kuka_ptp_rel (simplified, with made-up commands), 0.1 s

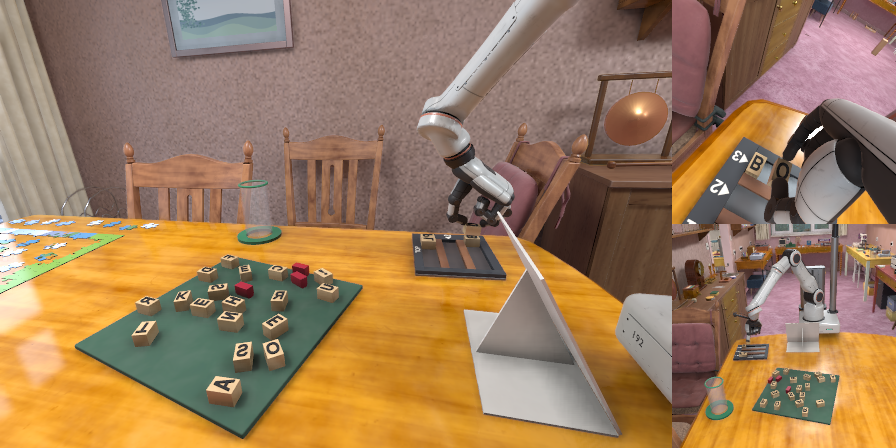R joints 46 28 106 -55 75 133, 325 -461 72, 13 -19 -97, -99 -9 -11, 16, tips 24 40 155, 25 91 157, 9 65 89, -15 61 79, -31 60 72. Torso joints 578. Base. Camera 471 361 376, 23 -91 -35, -97 -23 -4

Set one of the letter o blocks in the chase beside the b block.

PTP_REL {A1 0.34, A2 1.10, A3 -0.23, A4 0.08, A5 -0.69, A6 0.80}
GRIP(0.9)
